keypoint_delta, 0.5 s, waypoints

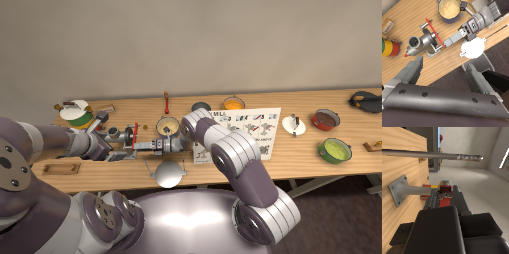R -244 694 358, -100 1 -6, 0 -97 -24, 35. L -275 522 275, 10 90 42, 76 20 -61, 94. Base. Head -3 56. Camera 863, 0 83 56, 100 0 0

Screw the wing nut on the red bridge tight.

R500498500502473450497523551 L500500500 B500500500
